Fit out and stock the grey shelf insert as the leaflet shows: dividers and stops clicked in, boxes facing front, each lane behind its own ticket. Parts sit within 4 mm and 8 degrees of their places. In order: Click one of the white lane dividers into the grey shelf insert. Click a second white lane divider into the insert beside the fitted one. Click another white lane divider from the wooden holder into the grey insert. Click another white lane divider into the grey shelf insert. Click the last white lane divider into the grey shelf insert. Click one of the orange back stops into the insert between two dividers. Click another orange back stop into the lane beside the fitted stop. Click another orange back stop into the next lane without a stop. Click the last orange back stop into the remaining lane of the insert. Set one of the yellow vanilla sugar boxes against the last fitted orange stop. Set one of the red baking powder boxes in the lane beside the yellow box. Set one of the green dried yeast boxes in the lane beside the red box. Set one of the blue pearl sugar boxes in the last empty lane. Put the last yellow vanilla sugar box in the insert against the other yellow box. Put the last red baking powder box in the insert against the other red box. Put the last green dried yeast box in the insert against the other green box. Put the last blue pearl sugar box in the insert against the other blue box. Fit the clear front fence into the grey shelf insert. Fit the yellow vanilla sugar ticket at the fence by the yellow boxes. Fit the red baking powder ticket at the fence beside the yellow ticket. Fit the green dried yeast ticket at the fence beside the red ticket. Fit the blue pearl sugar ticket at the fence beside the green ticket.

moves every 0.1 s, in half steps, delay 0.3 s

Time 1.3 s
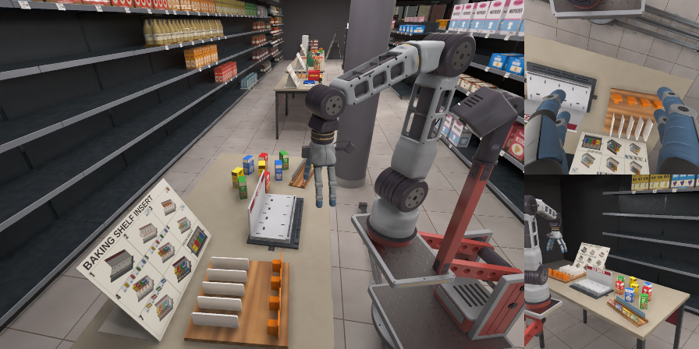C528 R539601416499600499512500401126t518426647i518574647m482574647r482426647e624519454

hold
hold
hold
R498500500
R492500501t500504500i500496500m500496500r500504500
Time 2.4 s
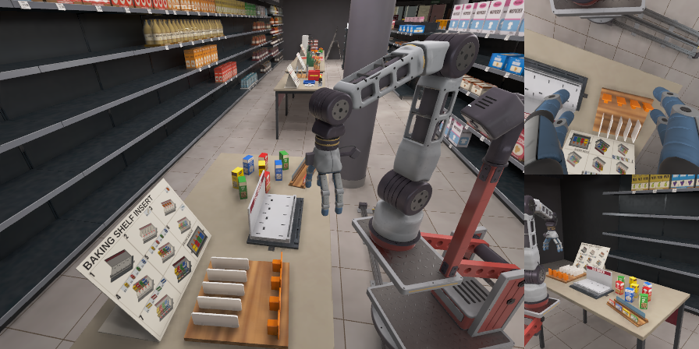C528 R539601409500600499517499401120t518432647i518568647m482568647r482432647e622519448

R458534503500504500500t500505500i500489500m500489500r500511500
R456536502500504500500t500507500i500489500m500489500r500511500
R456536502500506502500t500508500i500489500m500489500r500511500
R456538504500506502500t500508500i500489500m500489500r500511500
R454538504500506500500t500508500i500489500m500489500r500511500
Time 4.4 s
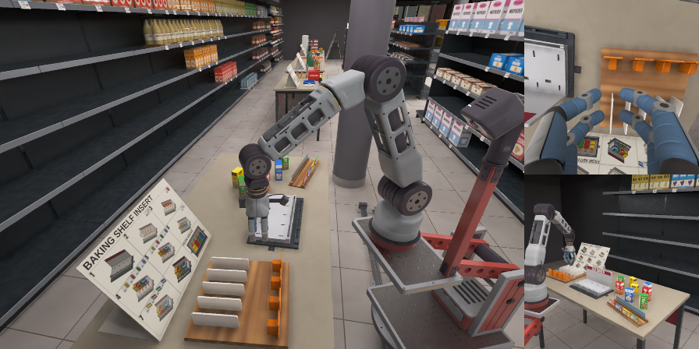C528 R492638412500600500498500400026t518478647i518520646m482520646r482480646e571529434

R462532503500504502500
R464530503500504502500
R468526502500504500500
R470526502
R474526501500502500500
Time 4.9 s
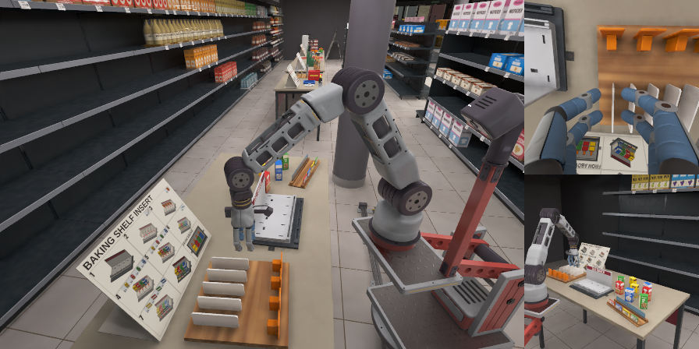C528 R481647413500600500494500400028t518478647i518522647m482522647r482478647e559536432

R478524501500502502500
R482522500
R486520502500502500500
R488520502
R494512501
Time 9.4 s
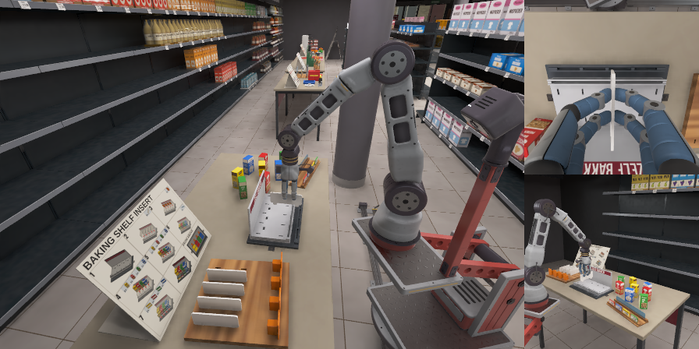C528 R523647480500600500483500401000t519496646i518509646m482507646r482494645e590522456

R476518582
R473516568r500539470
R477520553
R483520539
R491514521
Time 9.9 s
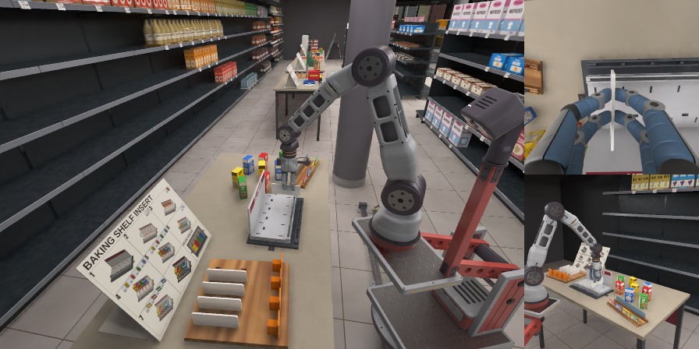C528 R523653506500600500482500402000t519496646i518509646m482507646r482494645e582527468

hold
hold
hold
R498502500
R494504503496498501500
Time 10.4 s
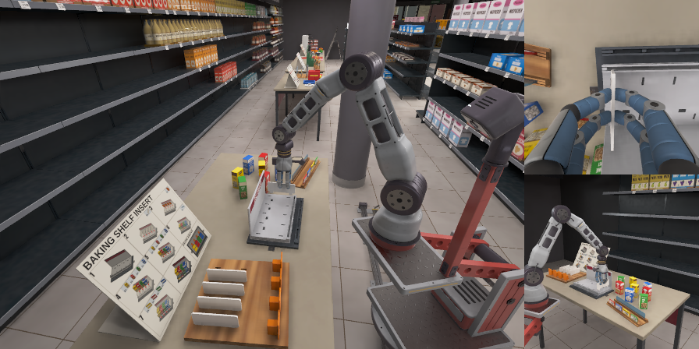C528 R519656515500600500481500402000t519496646i518509646m482507646r482494645e576531474

R492506503494496501500
R491508505494496501500
R493508505496496501500
R492508503
R494508501
R498510500
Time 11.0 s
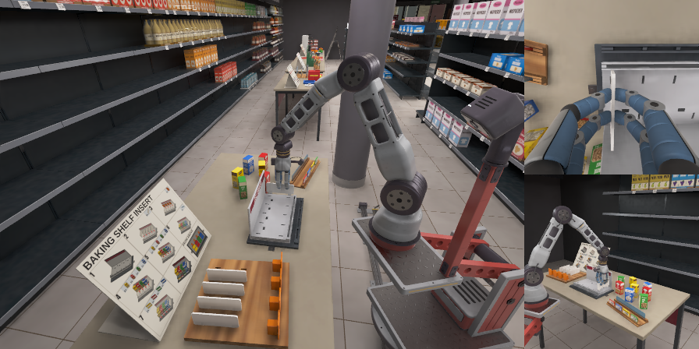C528 R518658515500600497484497401000t519496646i518509646m482507646r482494645e575532476

R500510500
R500512500
R500512500
R500512500
R500512500
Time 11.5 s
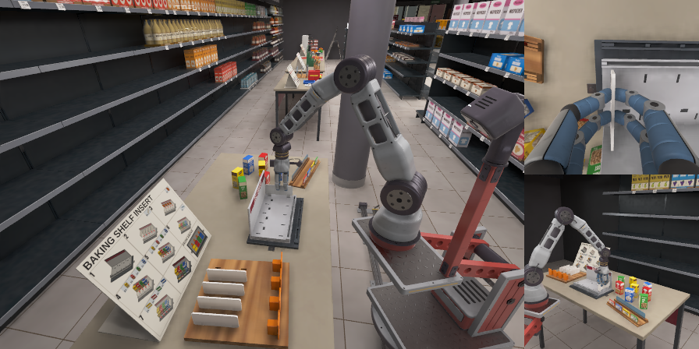C528 R516660516500600496485496401000t519496646i518509646m482507646r482494645e573533478

R500510500i500455463r500539471
R500508500
R500510500
R500514500
R498516500
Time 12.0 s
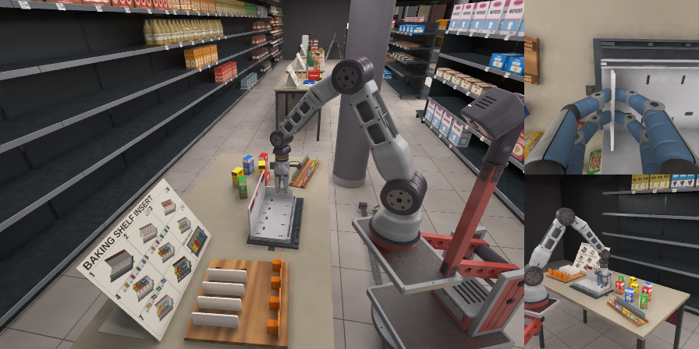C528 R517663516499600497485496401000t519496646i518509646m482507646r482494645e571534479

R498516500
R498512500i500457466r500540468
R500506500
R500502500
R500498500
R500494500
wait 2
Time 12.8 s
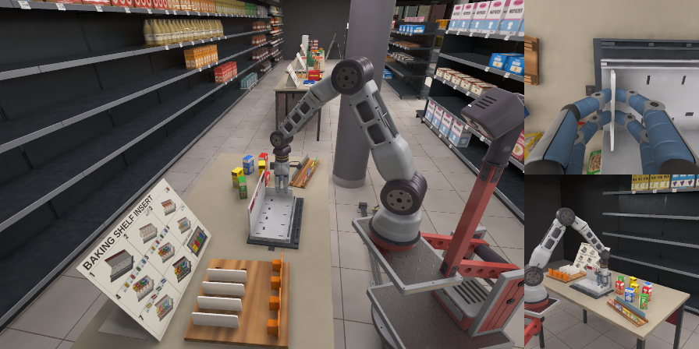C528 R517663516500600496485496401000t519496646i518509646m482507646r482494645e571534479

R500496500t500520488i500471483m500472483r500527484
R500498500t500504498i500494498m500494498r500505498
Rt500499500i500500501m500500501r500500501
Ri500500499m500500499r500500499
R500496500t500500499i500500499m500500499r500500499
R500490500t500500499i500500499m500500499r500500499
R500470500t500497499i500503499m500503499r500497499
R499450496t500490500i500507500m500508500r500491500
R501432480t500487500i500511500m500512500r500487501
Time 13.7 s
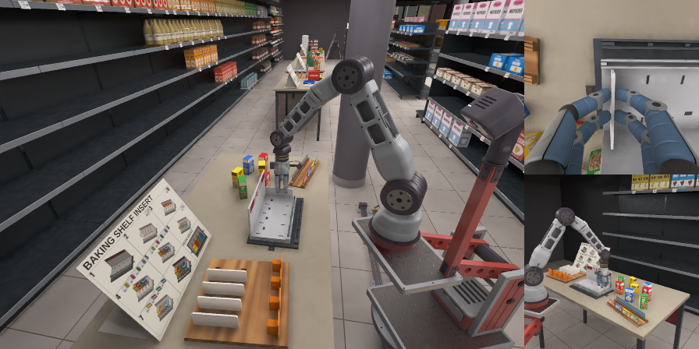C528 R517662516499600497485497401002t519493646i518511647m482510646r482492646e572534478

R505430459t500488500i500510500r500488501
R505452429t500494501i500505500r500494501
R500482407500498500500
R491500396
R480506396
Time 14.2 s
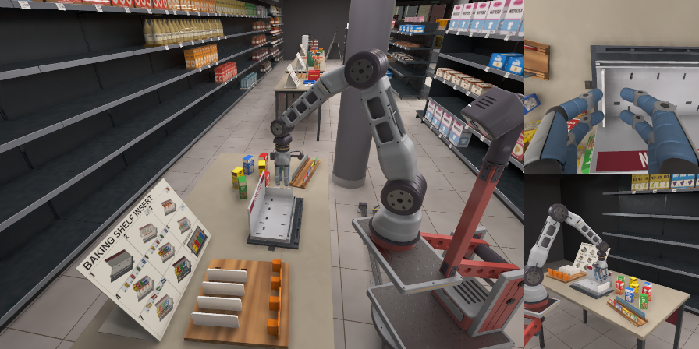C528 R517648510499600497485497401026t519479646i518522646m482521646r482479646e579529472

R471508397500498500500
R467508397
R465508398
R463510400500498500500
R461508400
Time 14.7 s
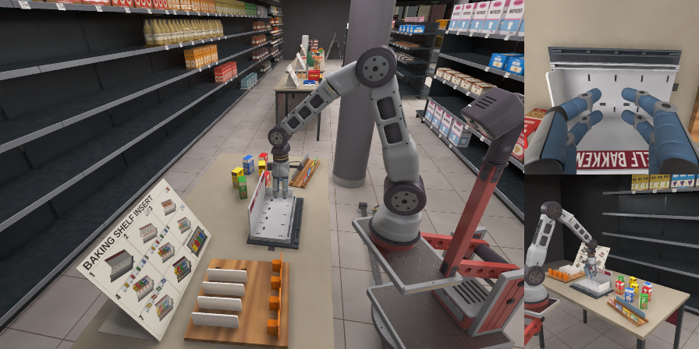C528 R513648482499600498486498401028t519478647i518522646m482522646r482478647e582525460

R459508400
R457508403500498500500
R457510403
R457508401
R457508403
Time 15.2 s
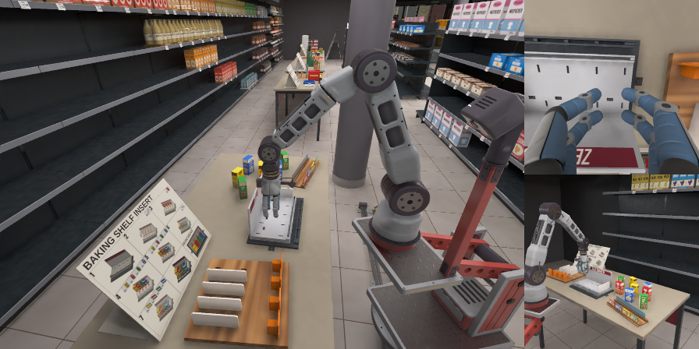C528 R503650455500600498487498401028t519478647i518522646m482522646r482478647e576527451

R455508403500498502500
R453508403
R451508403500498500500
R450508408
R447508416
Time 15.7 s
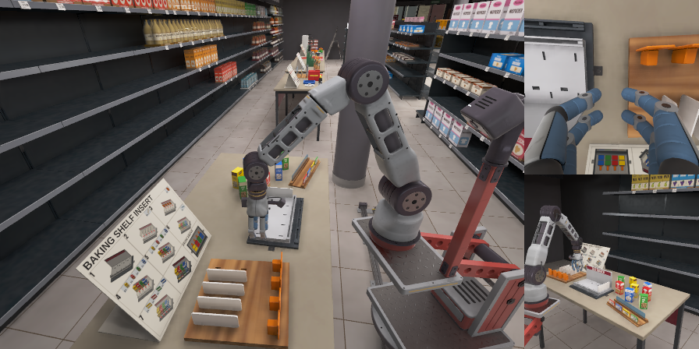C528 R491652429500600499489499401028t519478647i518522646m482522646r482478647e566531440

R446508428
R446508442500498502500
R450508454
R457514465
R467518476
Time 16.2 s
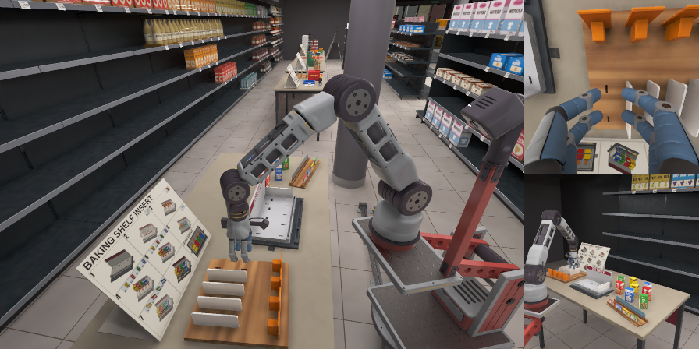C528 R477654407500600500489500401028t519478647i518522646m482522646r482478647e555540429

R482512488
R496504497
R500500500
hold
R500504500t500503499i500499500r500502500
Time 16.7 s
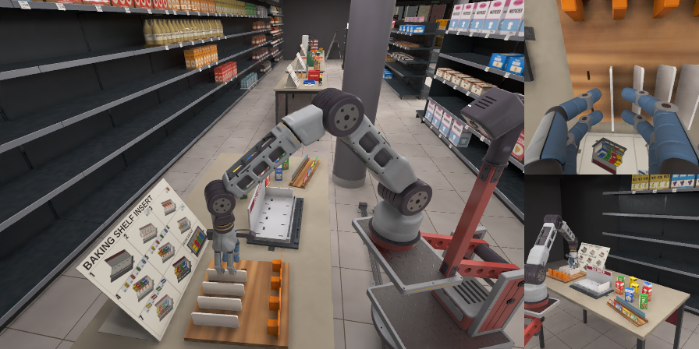C528 R469657400500600500490500400028t519478647i518522646m482522646r482478647e547547425

R502522500t500506499i500495500m500496500r500505500
R502540500498500500500t500506500
R502542500t500504500i500495500r500505500
R502532500t500504500i500495500m500496500r500505500
R502516500t500505500i500495500m500496500r500505500
Ri500495500r500505500
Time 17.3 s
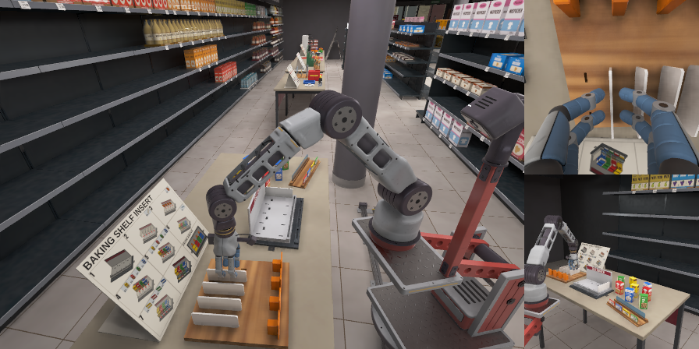C528 R469662400499600499490499400019t519483646i518519646m482520646r482482647e546548424

Rt500504500i500495500m500496500r500505500
Rt500505500i500495500m500496501r500505500
Rt500505500i500495500r500505500
Rt500505500i500495500m500496500r500505500
Rt500499500i500499500m500494500r500505500
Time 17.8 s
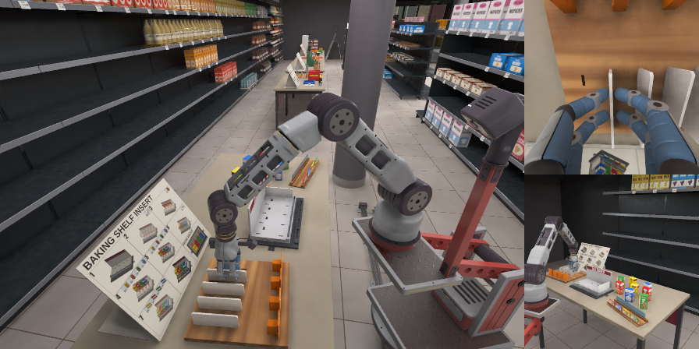C528 R469666400499600499490499400005t519490646i518511647m482514646r482489647e544550424

R500496500m500494500
R500480500t500507497i500489496m500492497r500509496
R500456500t500521489i500471484m500474484r500527483
R508430503t500531481i500459470m500461470r500541468
R523416507t500533477i500455464m500457466r500544463
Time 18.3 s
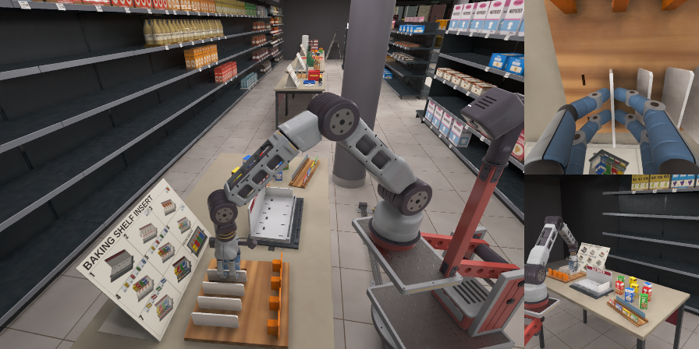C528 R469665400499600499490499400003t519491647i518510648m482510648r482493648e544550424

R550422516m500458467r500543465
R576440524t500531478
R590466541502502498500
R592488557502504498500
R584498572
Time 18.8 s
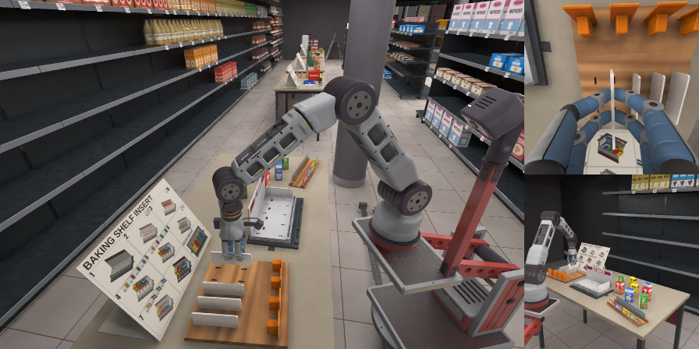C528 R477647403499600499490499400000t519495646i518508647m482508646r482495646e554541427

R573496583500502500500
R564498593500502498500
R559498595500502498500
R555498598502504498500
R551498600502504500500
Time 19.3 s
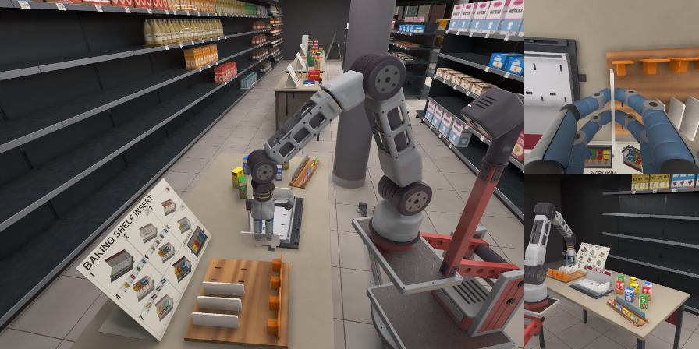C528 R499644420499600499488499401000t519495646i518508647m482508646r482495646e573528436

R548498603
R544498603502502500500
R542498604502504500500
R538498604
R532498607
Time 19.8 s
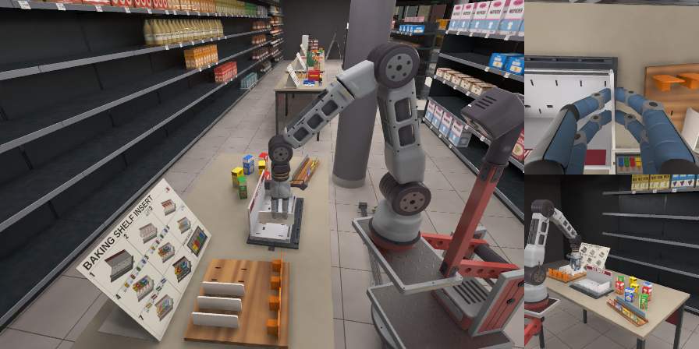C528 R512644447499600499486499401000t519495646i518508647m482508646r482495646e586523446

R522498608502502498500
R508498610i500455463m500459468r500542466
R492500608502504500500
R477510600
R469526585
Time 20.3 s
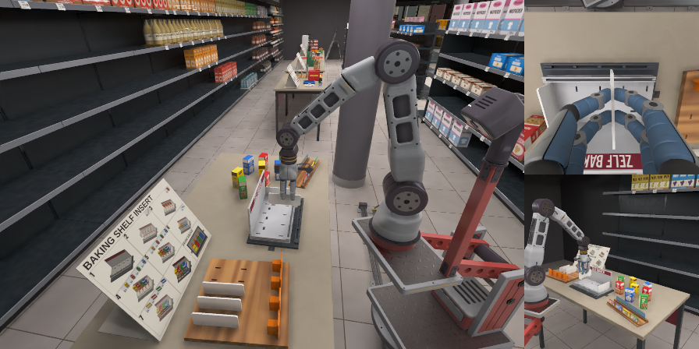C528 R520643473499600499483499401000t519495646i518508647m482508646r482495646e591522453

R471544560
R483556537
R490556517
R495546509500502500500
R498526502
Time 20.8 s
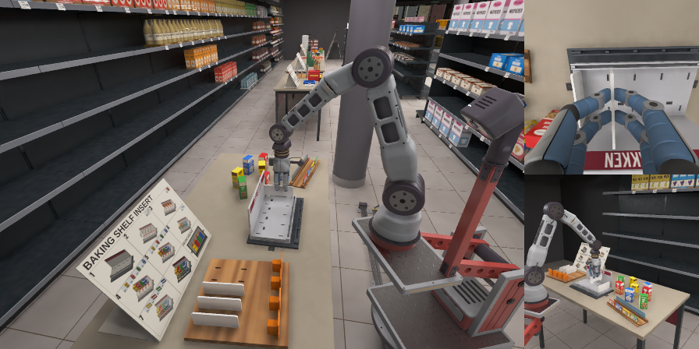C528 R515650497500600500482500402000t519495646i518508647m482508646r482495646e581526464

R500510500
hold
R500500500
R500500500500500502500
R500504500499500506500
R498506502495500509500
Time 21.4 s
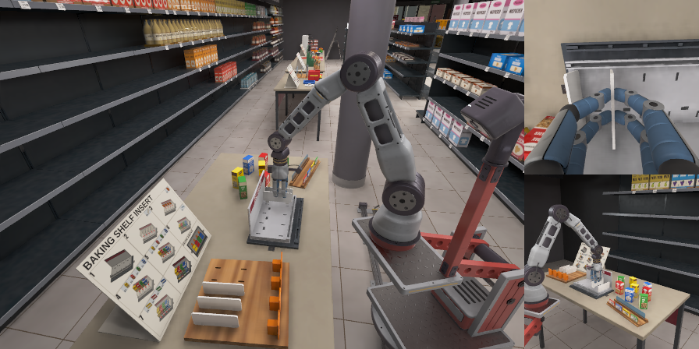C528 R514658499500600500481500402000t519495646i518508647m482508646r482495646e574530468

R496508502
R494510501498500502500
R496510501
R498510500i500455462m500459469r500541467
R500512500
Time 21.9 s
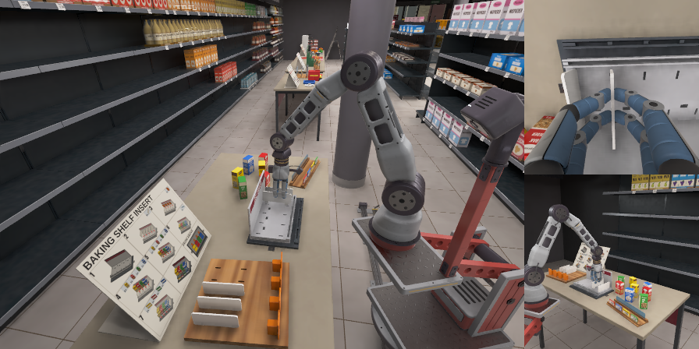C528 R513659499495600498481497402000t519495646i518508647m482508646r482495646e575530469

R502516500
R502520500
R502524500i500456466m500459468r500542465
R502526498
R504530498
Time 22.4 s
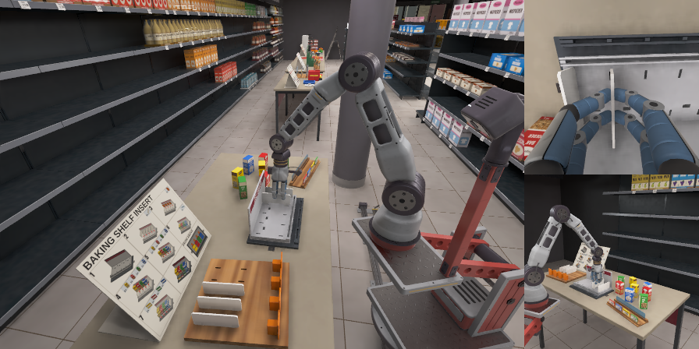C528 R513660499495600498481497402000t519495645i518508646m482508646r482495646e573530470

R502500500
hold
R500504500
hold
hold
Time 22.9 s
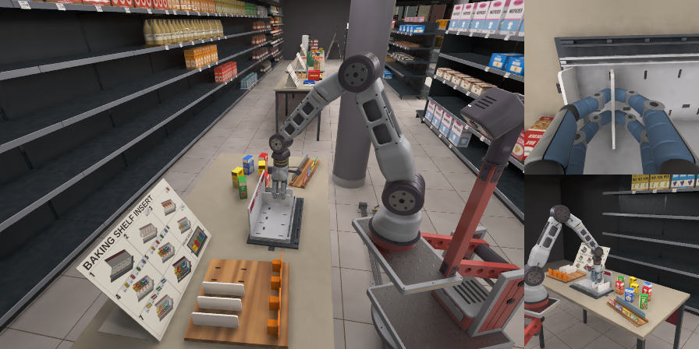C528 R513660499496600497481497402000t519495645i518508646m482508646r482495646e573530469

hold
R504500498
R506496497
R504496499
hold
hold
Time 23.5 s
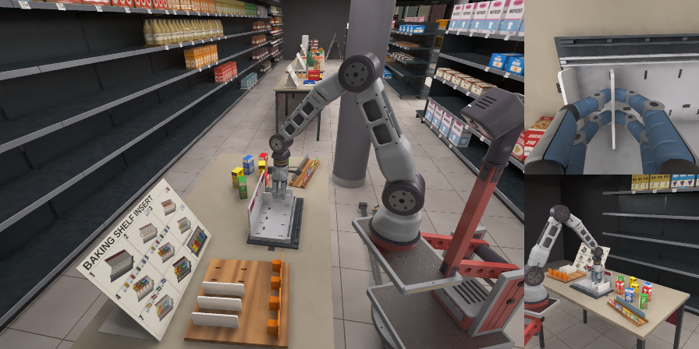C528 R513660499495600497481497402000t519495645i518508646m482508646r482495646e574530469

hold
R498502500502500504500
R498506500505500507500
R496508501505500509500
R496512501503500508500
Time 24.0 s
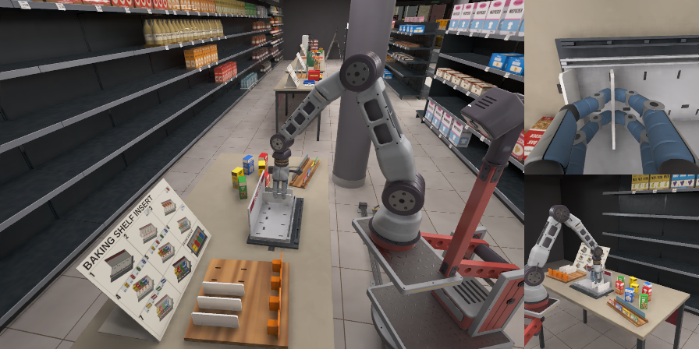C528 R513660499495600498481497402000t519495645i518508646m482508646r482495646e574530469

R498516500
R498518500
R498522500
R498526500
R498502500500500500500
